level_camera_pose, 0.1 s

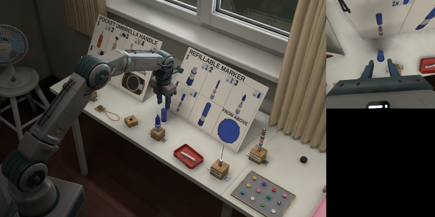R 8 1079 1287, 1 100 0, 67 -1 -75, 40. Camera 1887, 0 65 76, 100 0 0
R502770572501600500567499425040

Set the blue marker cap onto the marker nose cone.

R502777572501600500566499425038
